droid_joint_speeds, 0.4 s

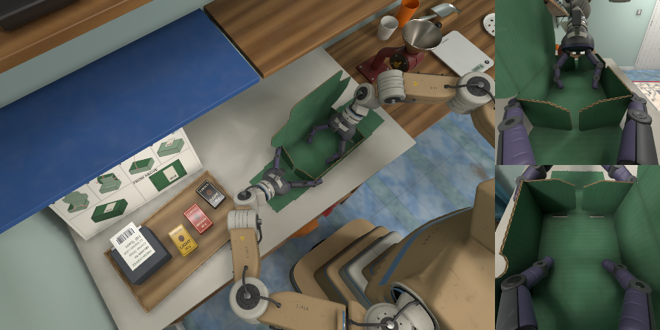R joints 98 9 -101 63 -49 30 154, 489 18 868, -3 62 -79, 100 4 0, 76, tips 0 -46 146, 0 46 146. L joints 74 47 -86 84 -20 42 149, 480 112 902, 10 -97 -23, -100 -10 0, 126, tips 0 81 143, 0 -93 137. Torso joints 397. Base. Camera 249 485 1874, 31 -22 -93, -57 -82 0

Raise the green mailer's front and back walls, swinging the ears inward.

[0.32, 0.03, 0.04, -0.08, -0.25, 0.31, -0.08, 0.37, 0.000, -0.003, 0.001, 0.000, 0.004, 0.000, -0.01, 0.03, 0.01, 0.04, 0.01, -0.01, 0.00, 0.00, 0.000, 0.004, 0.000, 0.000, 0.006, 0.004, 0.001, 0.000, 0.000, 0.000]
